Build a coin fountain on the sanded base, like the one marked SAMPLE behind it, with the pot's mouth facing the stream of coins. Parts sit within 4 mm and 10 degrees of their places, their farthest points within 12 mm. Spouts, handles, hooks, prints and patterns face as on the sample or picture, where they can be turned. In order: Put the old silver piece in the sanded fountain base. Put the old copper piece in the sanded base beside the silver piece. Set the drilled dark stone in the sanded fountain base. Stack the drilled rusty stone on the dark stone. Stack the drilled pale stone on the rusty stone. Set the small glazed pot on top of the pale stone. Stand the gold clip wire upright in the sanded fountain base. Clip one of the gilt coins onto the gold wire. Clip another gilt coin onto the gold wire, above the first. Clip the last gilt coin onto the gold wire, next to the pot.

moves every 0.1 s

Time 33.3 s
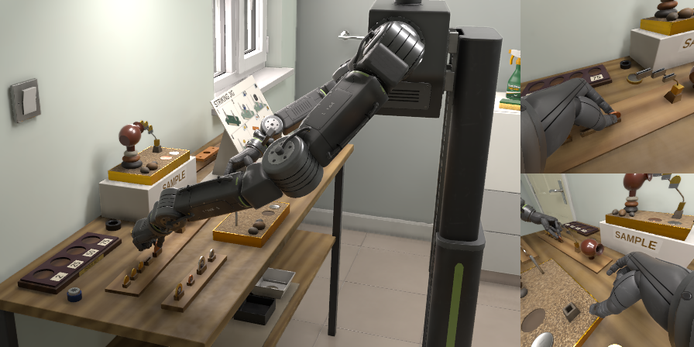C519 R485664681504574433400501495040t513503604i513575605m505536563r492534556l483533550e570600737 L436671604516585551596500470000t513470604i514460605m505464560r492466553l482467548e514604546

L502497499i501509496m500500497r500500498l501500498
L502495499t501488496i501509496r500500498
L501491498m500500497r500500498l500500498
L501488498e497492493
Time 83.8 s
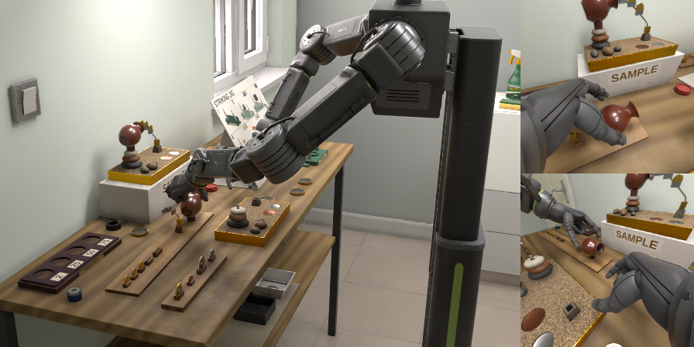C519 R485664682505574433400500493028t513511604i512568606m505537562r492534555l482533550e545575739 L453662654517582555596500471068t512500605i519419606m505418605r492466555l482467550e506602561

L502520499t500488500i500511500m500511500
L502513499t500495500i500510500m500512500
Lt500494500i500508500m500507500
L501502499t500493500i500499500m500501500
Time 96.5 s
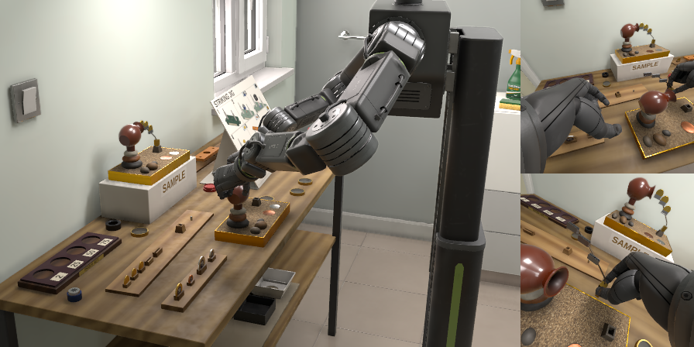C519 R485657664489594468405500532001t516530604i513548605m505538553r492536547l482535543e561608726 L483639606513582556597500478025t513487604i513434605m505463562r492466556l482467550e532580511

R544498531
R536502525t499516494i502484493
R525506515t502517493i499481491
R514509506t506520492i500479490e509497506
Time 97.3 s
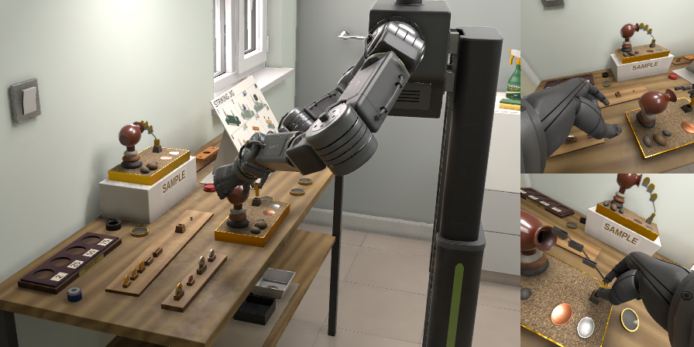C519 R497660671489594468406500533001t514530604i514548605m505538553r492536547l482535543e573605734 L483639606513582556597500478026t513487604i513434605m505463562r492466556l482467550e532580511

Rt503520492i503480491
hold
hold
hold
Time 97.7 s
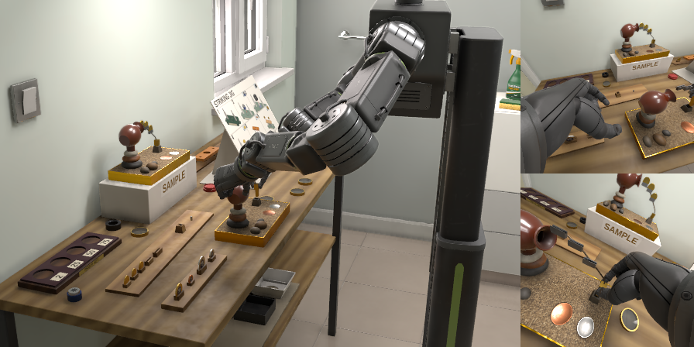C519 R497660671489594468406500533001t515530604i516549605m505538553r492536547l482535543e573605734 L483639606513582556597500478026t513487604i513434605m505463562r492466556l482467550e532580511

R501500499
hold
hold
Rt502518493
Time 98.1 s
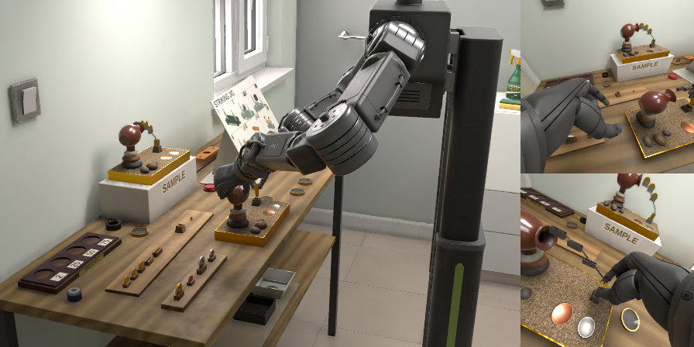C519 R497660671489594468406500533001t514530604i516549605m505538553r492536547l482535543e573605734 L483639606513582556597500478026t513487604i513434605m505463562r492466556l482467550e532580511

hold
hold
R501502501498502503500t504529485i504471483m500500501
R501504502497503506500t506539475i507463472
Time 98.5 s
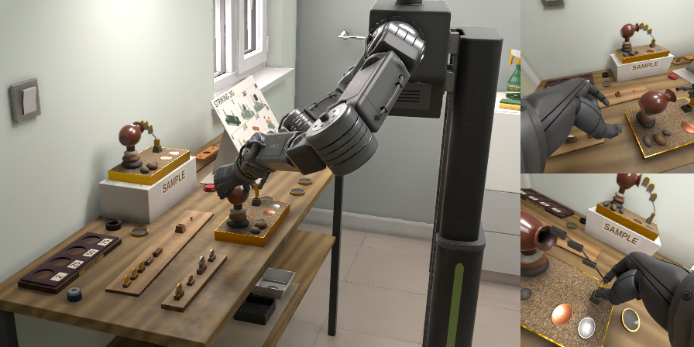C519 R497660671487594467406499534000t514530604i514548605m505538553r492536547l482535543e573605734 L483639606513582556597500478026t513487604i513434605m505463562r492466556l482467550e532580511

R502506502497503506500t506539474i508462471
R502507501t506540473
R502509500t505539474i510461471m500500499
R501509500i510460470
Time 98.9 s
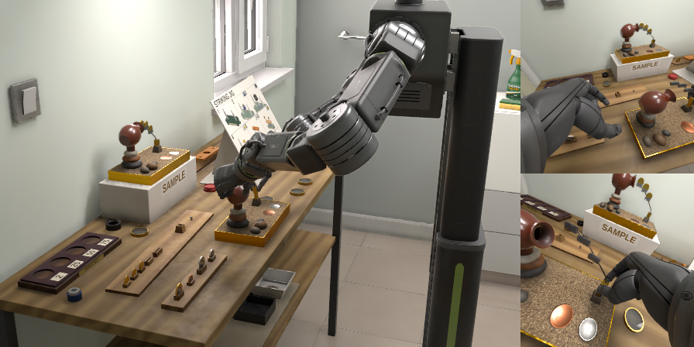C519 R497662671483592466407496536000t516534603i513552606m505538553r492536547l482535543e576607733 L483639606513582556597500478026t513487604i513434605m505463562r492466556l482467550e532580511

R501509500t504535477i511458469
R502509501t503531479i512455466
R502508501t502526482i512452464
Rt501525484
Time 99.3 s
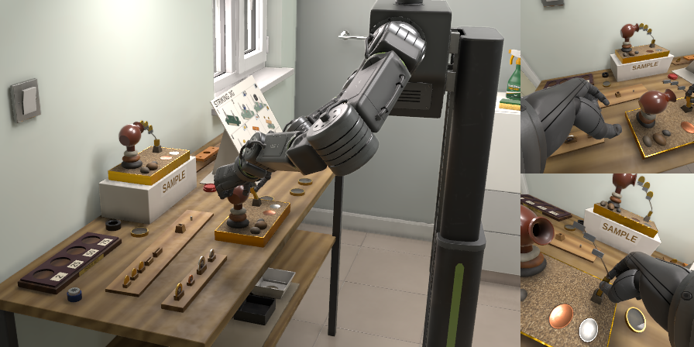C519 R497664671482592465407495536000t517540600i512556606m505538552r492536547l482535543e576607733 L483639606512582556597501478026t513487604i513434605m505463562r492466556l482467550e532580511

hold
hold
R501508500502500499500t500523485
R501511499503500499500
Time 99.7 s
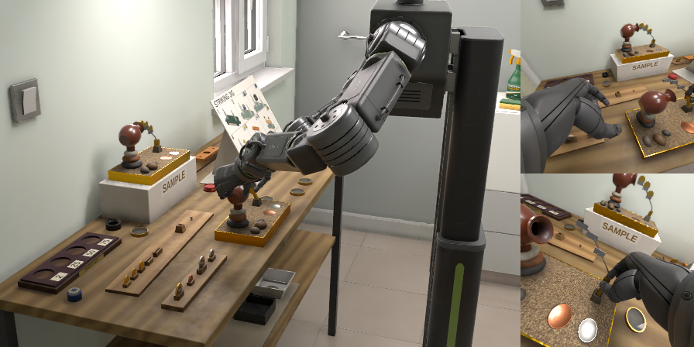C519 R497664671482592466407495535000t517541600i512557606m505538552r492536547l482535543e576607733 L483639606512582556597501478026t513487604i513434605m505463562r492466556l482467550e532580512

R501514498504500498500t499522486i512450464
R502515498504501498500t502527481i511452469
R501514499
R501513500502501498500t502524484
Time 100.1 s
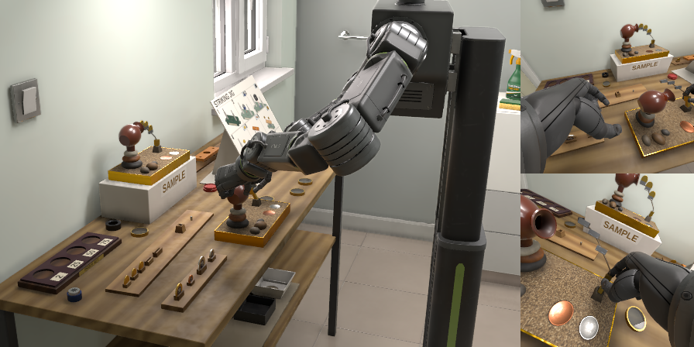C519 R497665671483593469407494535000t517545597i512561605m505538552r492536547l482535543e575608731 L484639606512582556597501478026t513487604i513434605m505463562r492466556l482467550e532580512

hold
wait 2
R500513501
R500514501
R500515501
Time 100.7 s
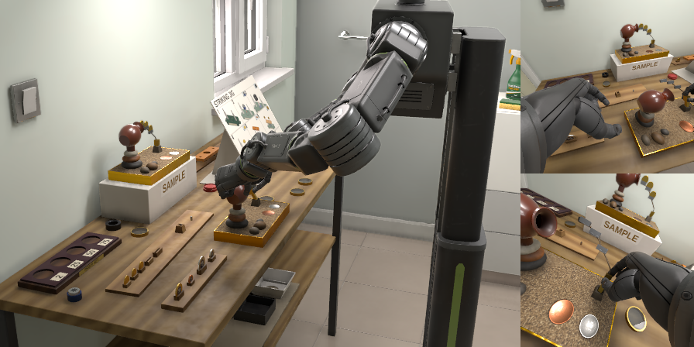C519 R497665670483594469406494535000t518547596i512562605m505538552r492536547l482535543e575609731 L484639606512582556597501478026t513487604i513434605m505463562r492466556l482467550e532580512

R500516501
R500516501t501520486
R500516501501501498500
hold
hold
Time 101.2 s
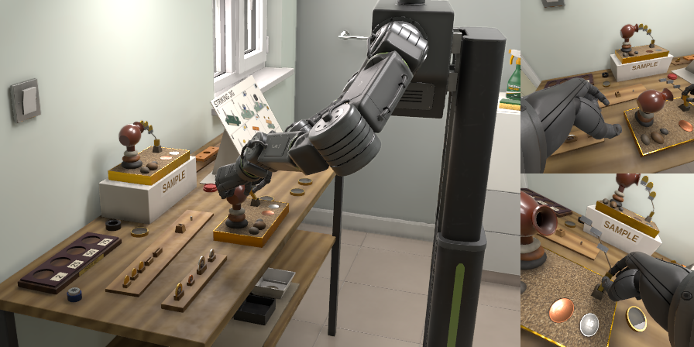C519 R497666670482594470407494535000t519548595i513564605m505538552r492536547l482535543e575609731 L484639606512582556597501478026t513487604i513434605m505463562r492466556l482467550e532580512

Rt500518488
hold
R500512501t500509495i504468492
R500508501t499500500i500499500
R500504501t500499500i500501500
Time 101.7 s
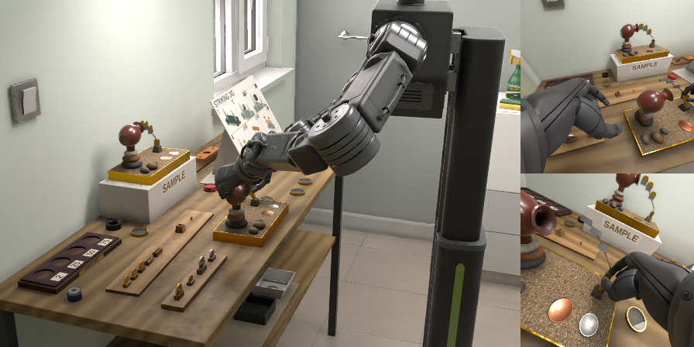C519 R497666671483594470407494535000t519547595i513566606m505538552r492536547l482535543e575609731 L483639606512582556597501478026t513487604i513434605m505463562r492466556l482467550e532580512

R501500501t499499500i499501499
R501497501t499498501i500498500e496496502
Rt493485509i500494500m500499509r500498508l500498507
Rt495492506i501486498m500499507r500498506l500498505
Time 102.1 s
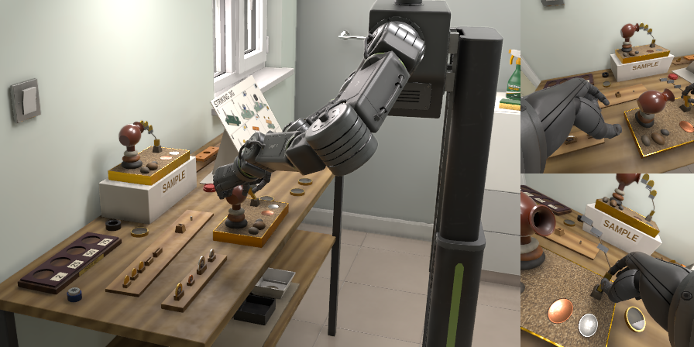C519 R497665671484594470407495536000t516541599i513565605m506537557r492535551l482533546e574608731 L483639606513582556597500478026t513487604i513434605m505463562r492466556l482467550e532580511

R502499500t497503500i502480496m500500503r500499502l500500502
Rt499504499i501489498m500500497l501501498
Rt499499501i500500501m500500497
Rt499498502i500502501m500500497r500500498l500501498
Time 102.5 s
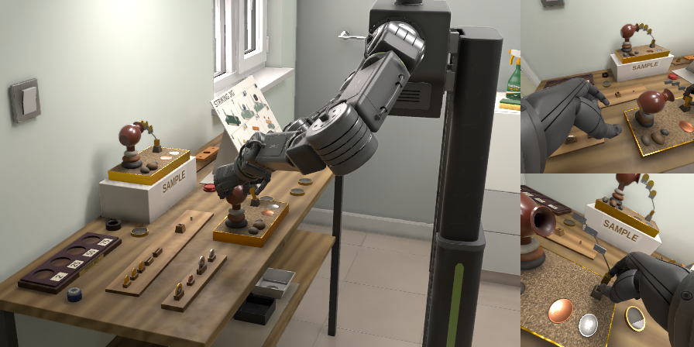C519 R497665671484594470407495536000t514537602i513560605m505537556r492534551l482534546e574608732 L483639606513582556597500478026t513487604i513434605m505463562r492466556l482467550e532580511

Rt500500501i499500500m500500499r500501499
Rt499500501i500497500
Ri500496499m500500501
Rt499501500
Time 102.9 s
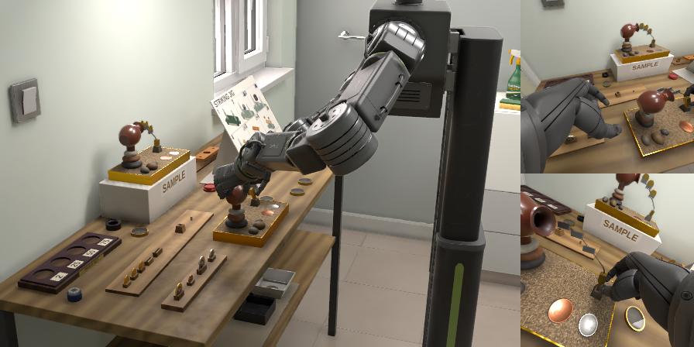C519 R497665671484594470407495536000t513537603i513558605m505537556r492535550l482535544e574608732 L483639606513582556597500478026t513487604i513434605m505463562r492466556l482467550e532580511

Rt500503499
Rt500501500i500499500
Rt500502500i500498500l501499501
hold
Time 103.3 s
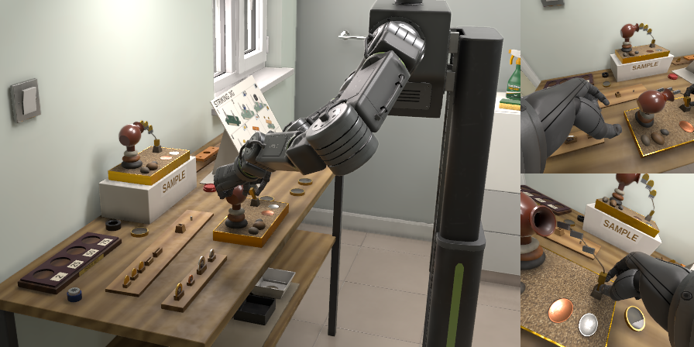C519 R497665671484594470407495536000t513537603i513558605m505537556r492535550l482534545e574608732 L483639606513582556597500478026t513487604i513434605m505463562r492466556l482467550e532580511

Ri500497500
Rt500502499
Rt500501500i500498500
Rt500499500i500500499
Ri500501500
Rt500498500i500502500
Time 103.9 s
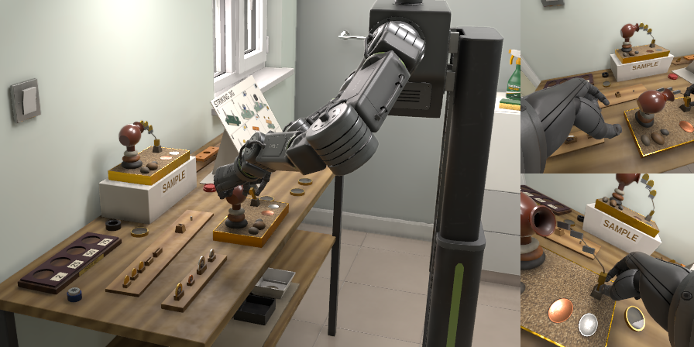C519 R497665671484594470407495536000t513537604i513559605m506537556r492535550l482534545e574608732 L483639606513582556597500478026t513487604i513434605m505463562r492466556l482467550e532580511

Rt500497500i500503500
Rt500493500i500505500m500500501r500500501l500500501
Rt500487501i500503500m500500503r500499502
Rt500488501i500501500m500500505r500499504l500499502
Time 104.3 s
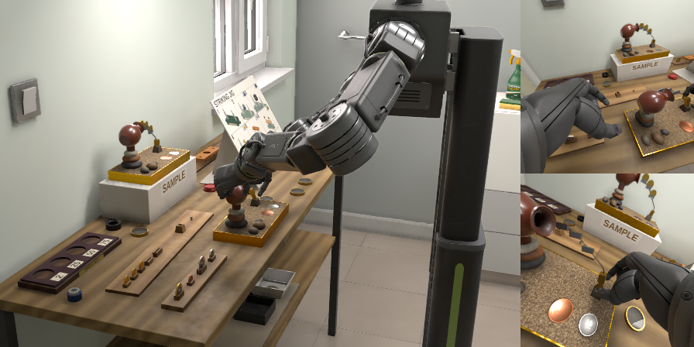C519 R497665671484594470407495536010t513527604i513563605m505537558r492535551l482534546e574608732 L483639606513582556597500478026t513487604i513434605m505463562r492466556l482467550e532580511

Rt500491500i500498500l500499502
Rt500495500i500497500m500500503r500499503l500499502
R500499500500500499500i500496500r500500502
R499499500501500497500l500500501
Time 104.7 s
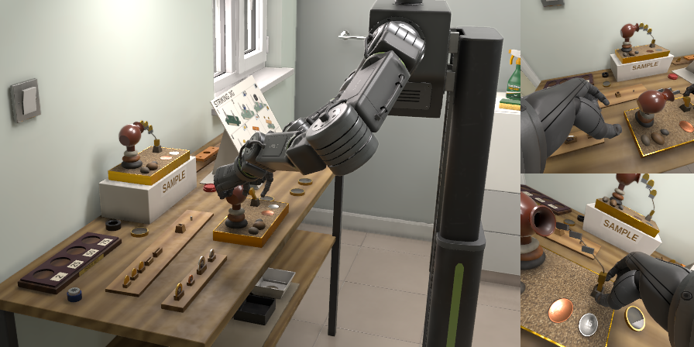C519 R497665671485594470407496536014t513521604i513560605m506537562r492534555l482532548e574608732 L483639606513582556597500478026t513487604i513434605m505463562r492466556l482467550e532580511

R497497499502501493500m500500501r500500501l500500501
R496496498503502489500
R494494496504502486500l500500501
R494493496504502483500
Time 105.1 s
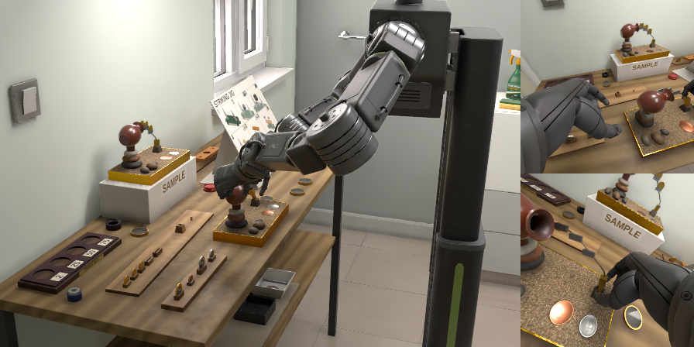C519 R495664670495596473407506538014t513521604i513559605m506537562r492534555l482532550e569608730 L483639606513582556597500478026t513487604i513434605m505463562r492466556l482467550e532580511

R494493496505502484500
R495494497504502486500
R497495498503501490500
hold
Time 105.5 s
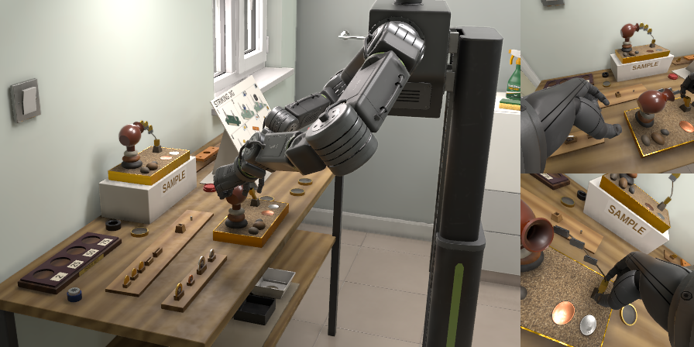C519 R494663669510597477410518540014t513521604i513559605m506537562r492534556l482532550e562607727 L483639606513582556597500478026t513487604i513434605m505463562r492466556l482467550e532580511

R501498500501500497500
hold
hold
hold
R497501500501499495500
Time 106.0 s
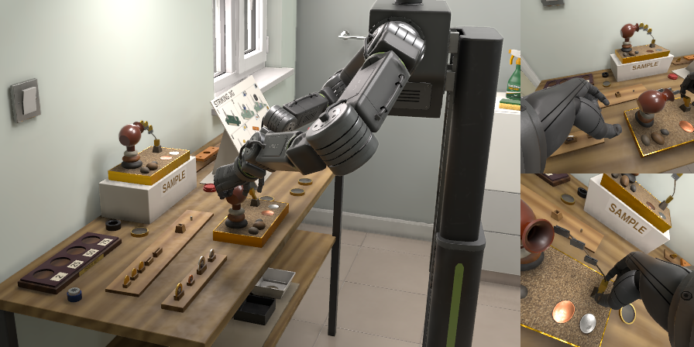C519 R494662669512597478410520540014t513521604i513559605m506537562r492534556l482532550e561607727 L483639606513582556597500478026t513487604i513434605m505463562r492466556l482467550e532580511

R494501501502499490500e480493495
R494501501502499490500e479492495
hold
hold
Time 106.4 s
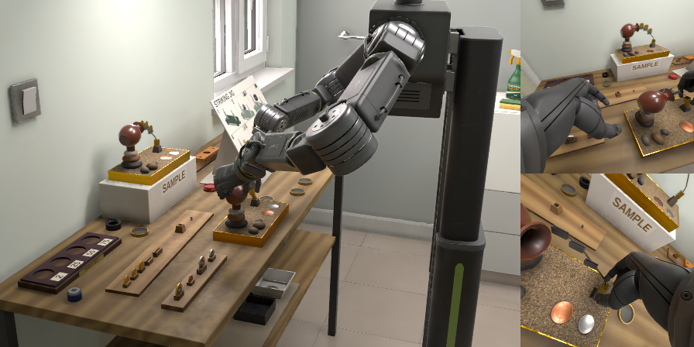C519 R493663669521596480412527539014t513521604i513559605m506537562r492534556l482532550e555605725 L483639606513582556597500478026t513487604i513434605m505463562r492466556l482467550e532580511

hold
hold
hold
Rt500502500i500498500
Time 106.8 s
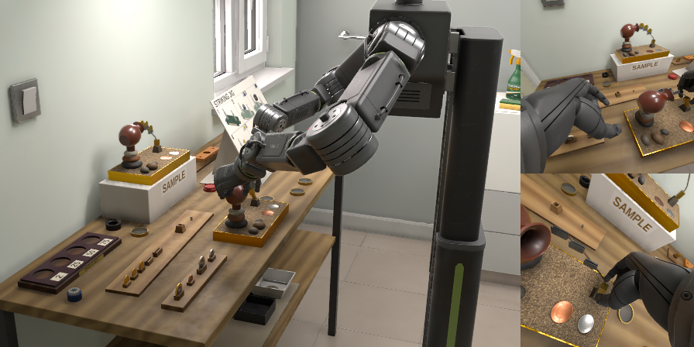C519 R493663669521596480412528539014t513521604i513559605m506537562r492534556l482532550e555605725 L483639606513582556597500478026t513487604i513434605m505463562r492466556l482467550e532580511

Rt500508500i500493500
R501499500t500504500i500494500
Rt501512497i502489497m500500499r500500499l501500499
Rt500501500i500499500m499500500r499500500l501500500
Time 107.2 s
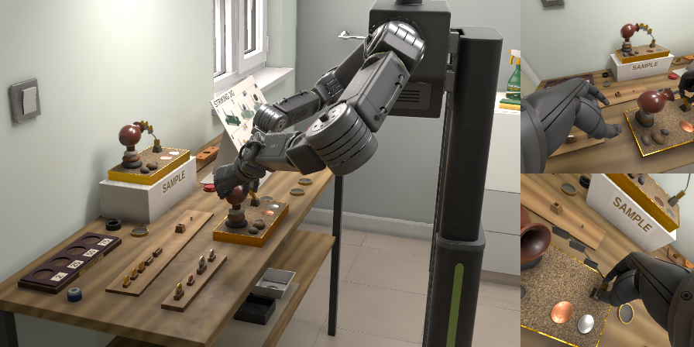C519 R493663669521596480412528539002t513528604i514550604m506537562r492534555l482532549e555605725 L483639606513582556597500478026t513487604i513434605m505463562r492466556l482467550e532580511

Rt500502501i500498501
Rt501511496i502489496m500500499r500500499
Rt504530485i506471484m500500497r500500497l500500498
Rt506540474i508463473
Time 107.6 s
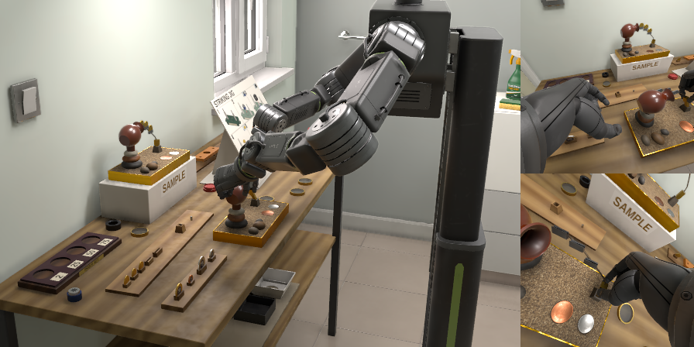C519 R493663669521596480412528539000t513530603i514548604m505537560r492534554l482532549e555605725 L483639606513582556597500478026t513487604i513434605m505463562r492466556l482467550e532580511

Rm500500497l501500498
Rm500500497r500500498l501501498
Rt506537475r500500498
Rt506536476m500500497r500500498l500500498
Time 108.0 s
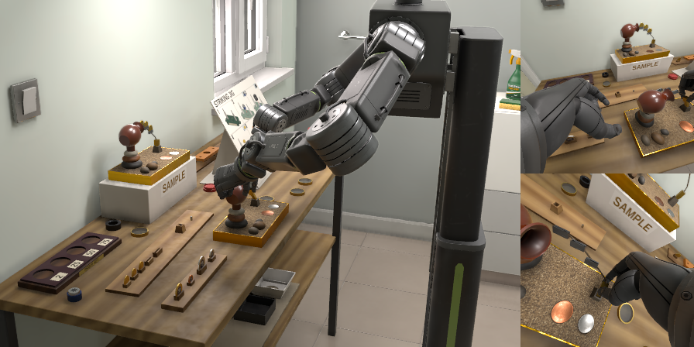C519 R493663669521596480412528539000t513532603i514549604m505537557r492534551l483533546e555605725 L483639606513582556597500478026t513487604i513434605m505463562r492466556l482467550e532580511

Rt506535478i508465476r500500498l500500498
Rt506534479i508466477m500500498r500500498
Rt505533480i507466478m500500498r500501498l500501498
Rt505532481i507467479m500500498r500501498
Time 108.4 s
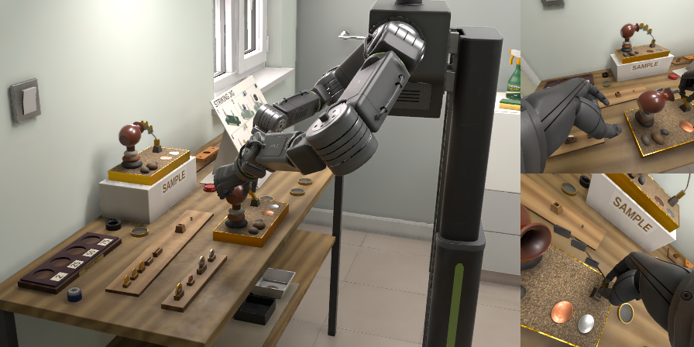C519 R493663669521596480412528539000t513532603i514549604m505537554r492534549l482534544e555605725 L483639606513582556597500478026t513487604i513434605m505463562r492466556l482467550e532580511

Rt505531482i507468480m500501498
Rt505530483i507469481r500501499l500501499
R502499502498501503500t505529484i506470482
R503499504493503506500r500501499
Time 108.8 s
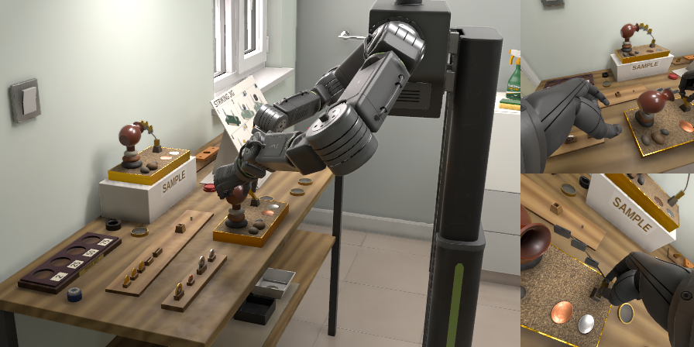C519 R493663669520596479412527539000t513531603i513549604m505538553r492535548l482535543e555605726 L483639606513582556597500478026t513487604i513434605m505463562r492466556l482467550e532580511

R505499505489504511500
R507499505489503516500t504528485r500501499
R509499504491502519500
R510499503495500522500
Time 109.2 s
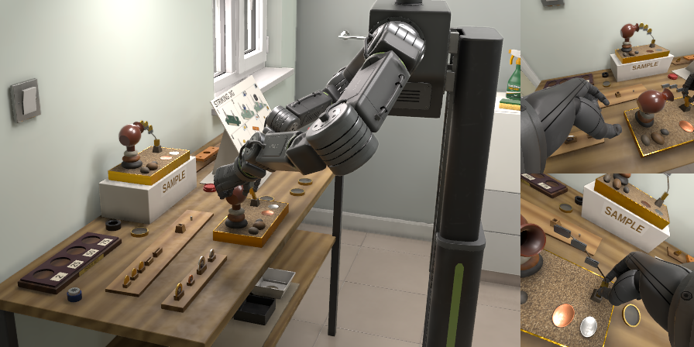C519 R494662670503595468410516540000t513531603i514549604m505538553r492536547l482535543e564606730 L483639606513582556597500478026t513487604i513434605m505463562r492466556l482467550e532580511

R510500501499499522500t504529484i506469482
R510500499503498522500
R509500498504498518500t505530483i507469481
R506500498503498512500t504529484i506469481
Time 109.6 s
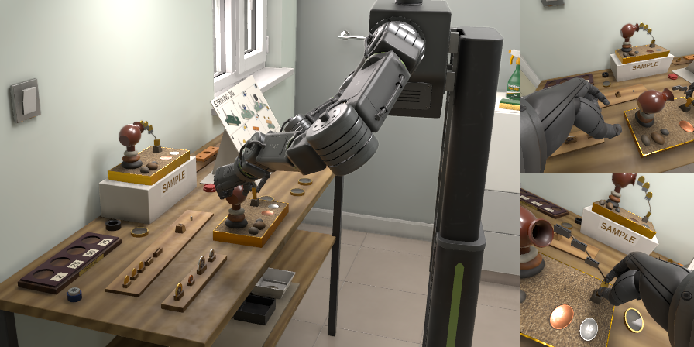C519 R496662670482594470408494538000t513531603i513549605m505538553r492536547l482535543e574608731 L483639606513582556597500478026t513487604i513434605m505463562r492466556l482467550e532580511

Rt504528485i506471483
hold
Rt504527486i506472484
hold
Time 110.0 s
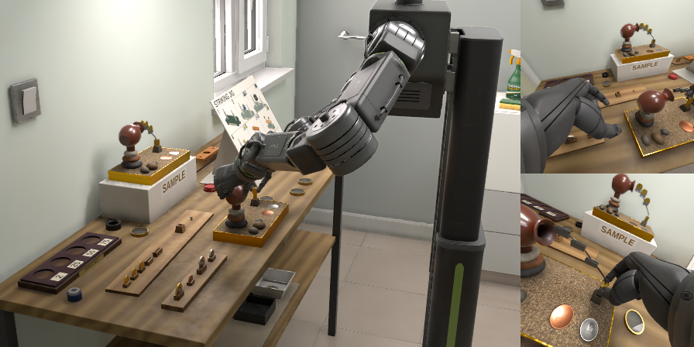C519 R496662670479593470408491537000t513531603i513549605m505538553r492536547l482535543e575609731 L483639606513582556597500478026t513487604i513434605m505463562r492466556l482467550e532580511

Rt504526487
R501502500
R501504500
R502505500
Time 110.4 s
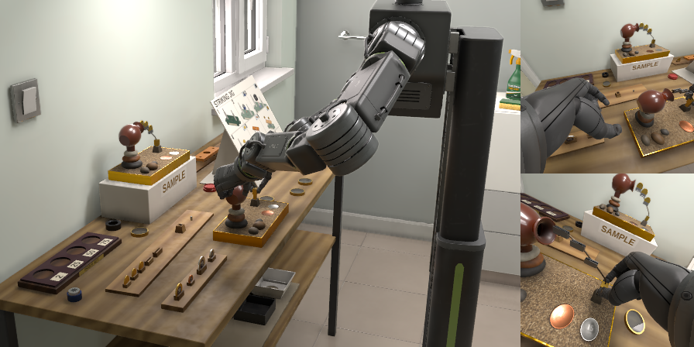C519 R496663670479593470408491537000t513531603i513549605m505538553r492536547l482535543e575609731 L483639606513582556597500478026t513487604i513434605m505463562r492466556l482467550e532580511

R502506501
R501506501t504528486i506471483
R501506501e497500500
hold
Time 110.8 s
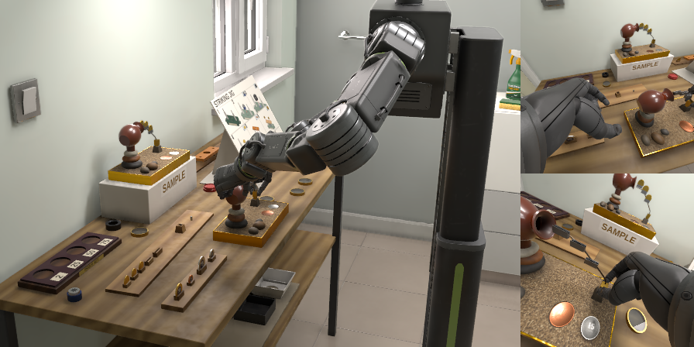C519 R496665670479593470408491537000t513531603i514549605m505538553r492536547l482535543e576609731 L483639606513582556597500478026t513487604i513434605m505463562r492466556l482467550e532580511

hold
hold
hold
R501502500501500498500t504526486i506472484
R500504499503500497500
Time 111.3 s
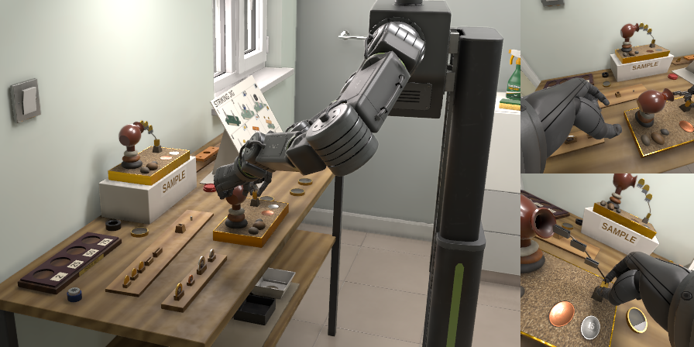C519 R496665670480594471408492537000t513531603i513549605m505538553r492536547l482535543e575609731 L483639606513582556597500478026t513487604i513434605m505463562r492466556l482467550e532580511

R500506499504500497500
R500506499504500497500t504527486i506471483
Rt504528485i506470482
Rt504529484i507469481
